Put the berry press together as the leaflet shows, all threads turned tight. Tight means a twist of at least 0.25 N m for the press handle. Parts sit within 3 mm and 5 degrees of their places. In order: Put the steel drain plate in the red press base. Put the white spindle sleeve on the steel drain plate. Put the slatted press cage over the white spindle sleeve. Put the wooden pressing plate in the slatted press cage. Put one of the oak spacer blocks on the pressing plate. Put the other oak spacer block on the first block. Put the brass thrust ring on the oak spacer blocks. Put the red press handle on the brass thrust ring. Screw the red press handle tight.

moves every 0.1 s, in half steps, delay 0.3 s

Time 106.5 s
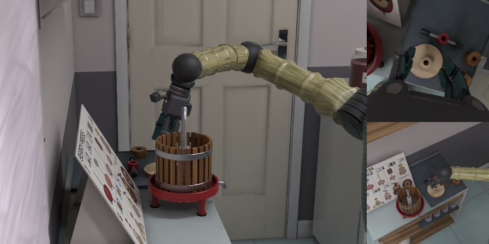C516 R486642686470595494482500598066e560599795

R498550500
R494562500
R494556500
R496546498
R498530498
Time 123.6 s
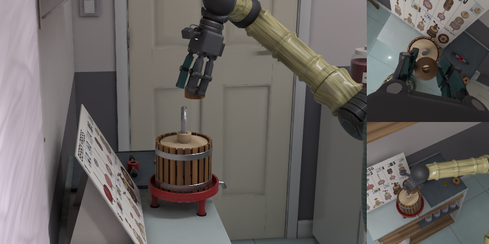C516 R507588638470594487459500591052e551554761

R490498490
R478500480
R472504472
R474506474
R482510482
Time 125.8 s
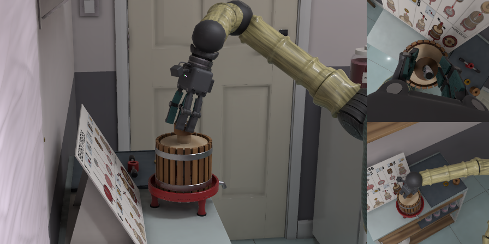C516 R500611632470594486459500591052e544559757

R502500498
hold
hold
hold
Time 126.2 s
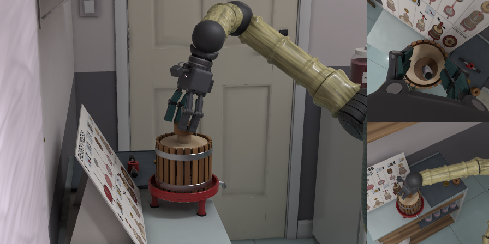C516 R500611632470594486459500591074e544559757

R518486508500502500500
R538470517500504500504
R555458535500508500500
R557460551500512498500
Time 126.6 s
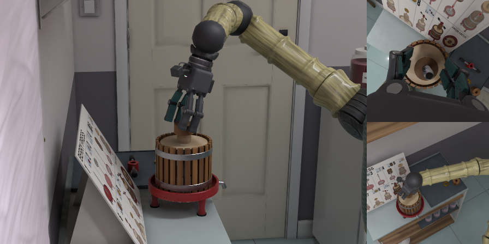C516 R501610632470594487460500591074e544559758

R531480574500512498500e529528564
R503506594502512498500e525554576
R482528602502510498500
R474534600500510498500
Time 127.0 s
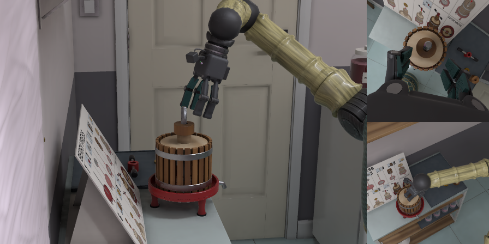C516 R511603643468594488466500594078e551560768

R472536596502510498500
R470536596502510500500
R468538599502510500500
R468538599502510500500
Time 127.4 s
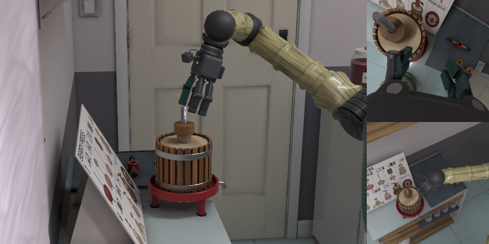C516 R507609665469595491473501596078e557576784

R468536599502510500500
R470536596502510500500
R470538596502512500500
R468538597502510500500
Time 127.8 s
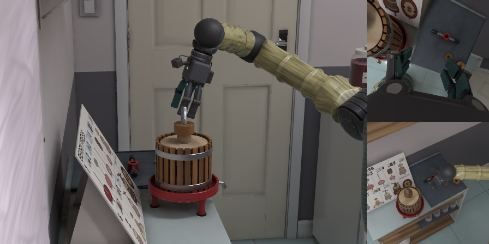C516 R500617686468595493480501598078e564594797

R468540597502510500500
R469544594502510500500
R471552588502510500500
R473562582502510500500
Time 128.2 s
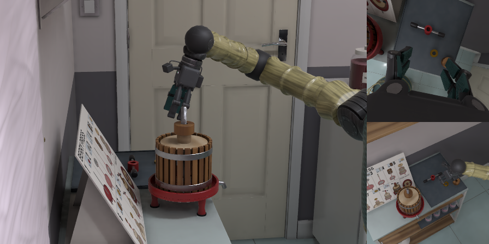C516 R493625707468595495487501599078e571612805

R477568566502512498500
R483568550502512498500
R490554528502508500500
R496538510502506502500
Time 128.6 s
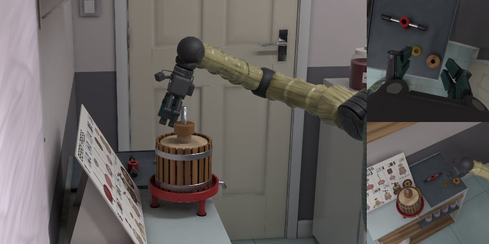C516 R487638724469595498495501600078e578629810

R500518500
hold
R502498496
hold
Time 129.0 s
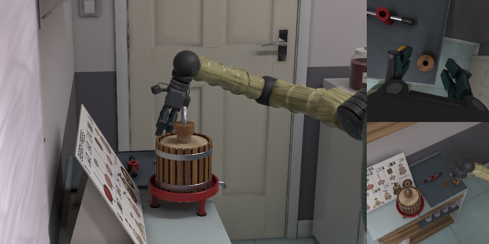C516 R486647728469595500500500600078e581634811

hold
hold
hold
hold
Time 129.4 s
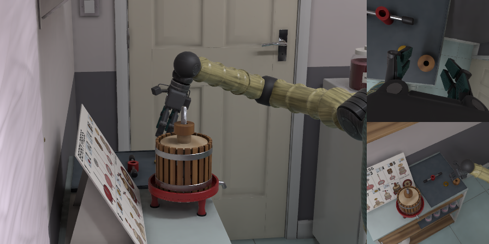C516 R486647728468595500500500600078e581633811

hold
hold
R502496496
hold
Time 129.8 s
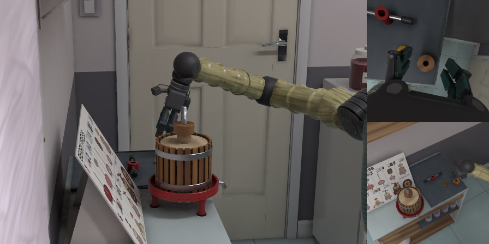C516 R486647728468595500500500600078e581634811

hold
hold
hold
R500520500
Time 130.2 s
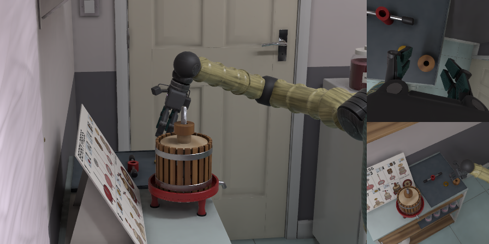C516 R486646728468595500500500600078e581634811

R498542500
R496552500
R494550500
R496538500
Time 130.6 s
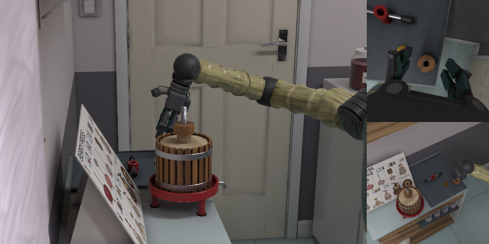C516 R485651728468595500500500600078e582635811

R498526500
R500512498500500500500
hold
hold
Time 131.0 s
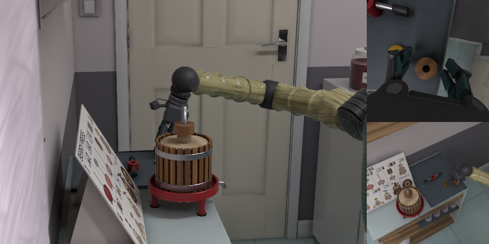C516 R484660728469595500500500600078e583638811

R500498500500500500460
R500498500500500500460
R502498500500500500460
R502498498500500500460
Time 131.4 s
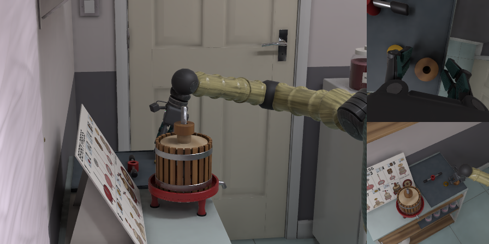C516 R484661728469595500500500600078e583638811

R500500498500500500490
R500498500500500500490
R500498500500500500490
hold
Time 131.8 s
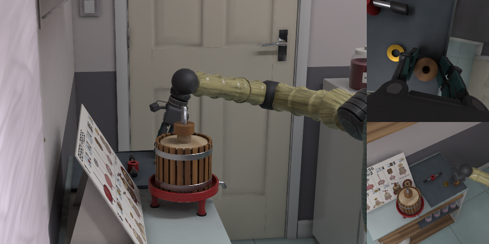C516 R484660728469595500500500600052e583638811

hold
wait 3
R502474498
R502448496500498500500
R506430478500494500500
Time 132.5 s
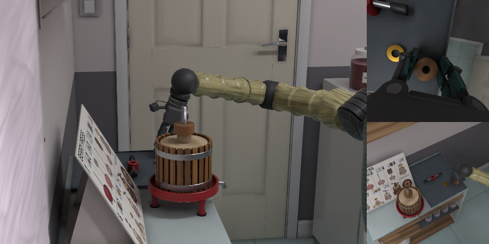C516 R484660728469595500500500600052e583638811

R511422456500488500500
R517418438502488500500
R519418426500490500500
R521418420500492500500
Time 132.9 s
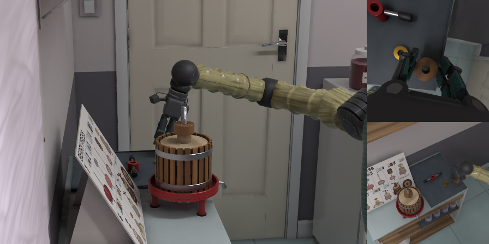C516 R485649725469595498496500600052e579631810

R521418420500492500500
R521420422500490500500
R519422424498488500500
R519422426498490500500
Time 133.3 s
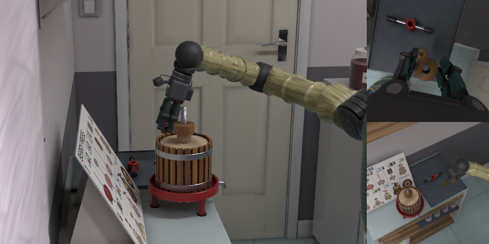C516 R489632710469595497489499599052e571612805

R517422426498490498500e469420458
R519422422498488498500e473420456
R521422420500488500500e477418454
R521422422500490502500
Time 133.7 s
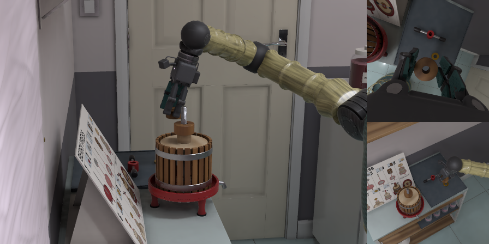C516 R493615693469595495482499598052e564593797

R521426420500490500500
R521436412498488500500
R523446406498488500500
R526462400500488500500
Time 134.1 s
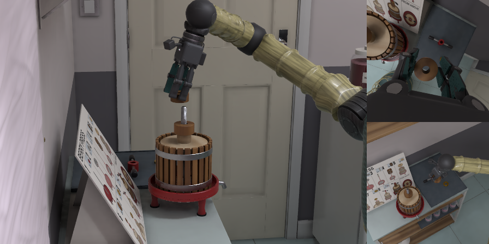C516 R497598676470595492474499596052e559575786

R526476398500488500500
R524492402498488500500
R523502414498490500500e477468444
R517504438
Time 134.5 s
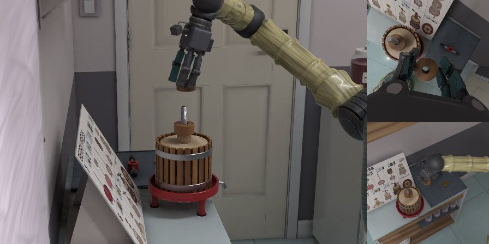C516 R502588656471595490465499594052e555559771

R509504462498496500500
R506500482
R502500494
hold
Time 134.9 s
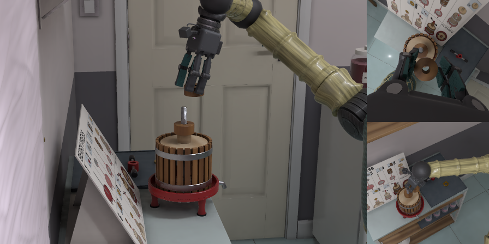C516 R507588639472595488460499592052e551553761

hold
hold
hold
hold
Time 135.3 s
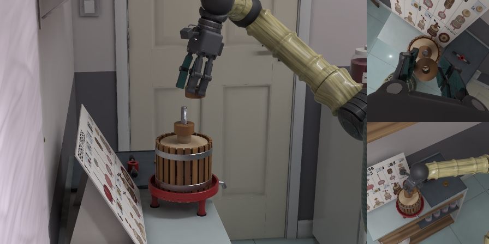C516 R507588638472595487459500591052e551553761

R502502500
hold
R500500500
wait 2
R490500488
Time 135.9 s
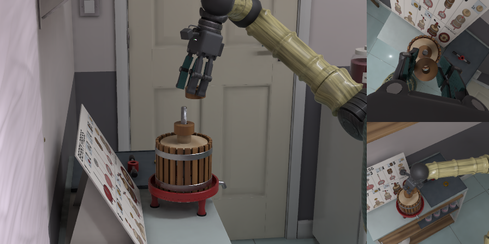C516 R507589638472595487459500591052e551553761

R476500478
R470504472
R472508474
R480510482500500502500
R490514490
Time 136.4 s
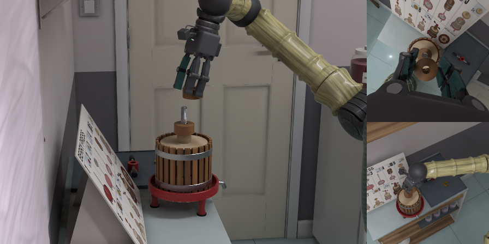C516 R503589635472595487459500591052e549552757

R496516496
R500520498
R502526500
R502530500
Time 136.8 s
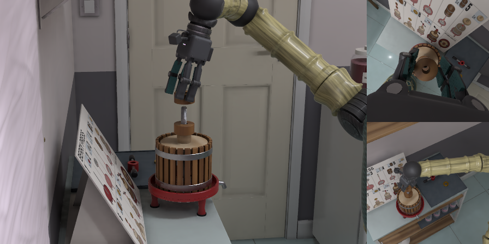C516 R500592632471595487459500591052e547552754

R502538500
R500546498
R500540498
R502526500
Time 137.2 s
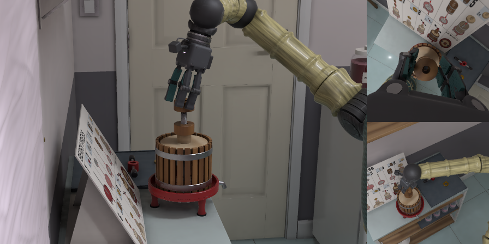C516 R500598632471595487459500591052e546554755

R502512500
hold
hold
R500502500500500500522
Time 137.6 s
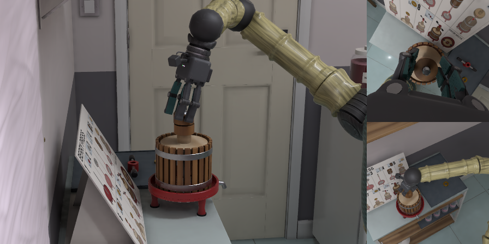C516 R500605632471595487459500591052e545556756

hold
hold
R502498498
hold
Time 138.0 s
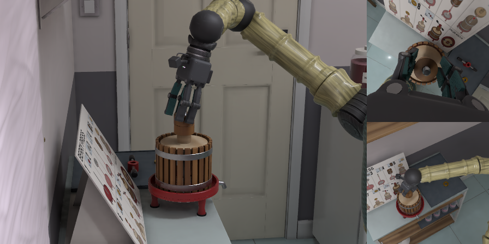C516 R499605632471595487459500591072e545556756

hold
hold
R508476504500502500500
R518448510500504500490e512490506
R524426520500508500500
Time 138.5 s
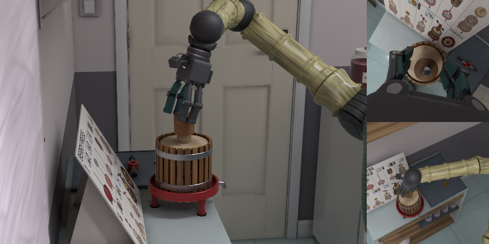C516 R500605631471595487459500591074e545556756

R523428536500510500500
R505468564500512500500
R485516588500510500500
R472548596502510498500
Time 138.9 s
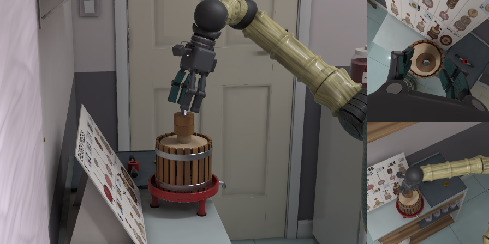C516 R503594635471595488463500593064e550553759

R471558590502508498500
R473560586502508500500
R473560588500508500500
R469560588500510500500e517580564
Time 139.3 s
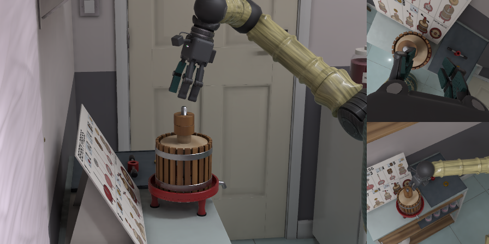C516 R500598653470595490470500595064e554564774

R469562588502510500500
R471560586502508500500
R473560586502508500500
R471562586502508502500
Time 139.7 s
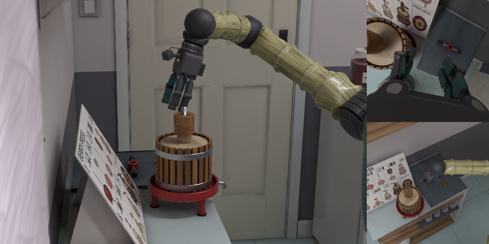C516 R494611673470595492476501597064e558581788

R471566584502508502500
R473570578500508500500
R477576572500508500500
R481580556502508500500
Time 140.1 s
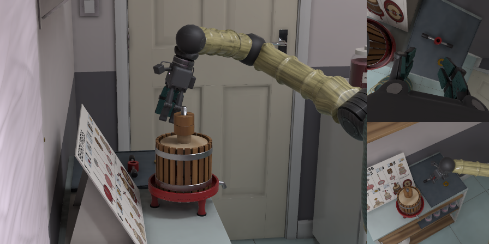C516 R487624692469595494482500598064e564598798

R485576542502510500500
R490558522502508500500
R498538508502506502500
R500518500
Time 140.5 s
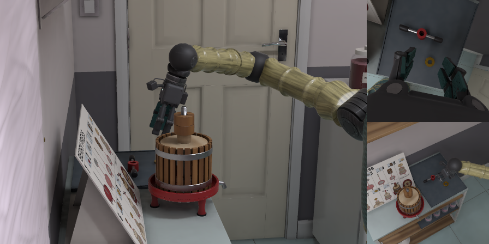C516 R482641706469595496488500599064e570613804

R502504498500500500500
hold
hold
hold
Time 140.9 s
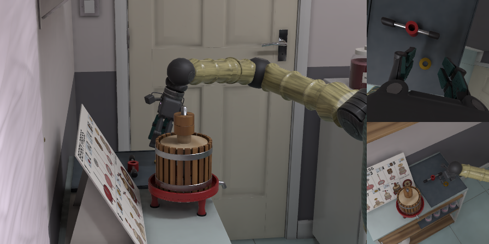C516 R481649708469595498491500600064e570615805

hold
R500500498
hold
hold
hold
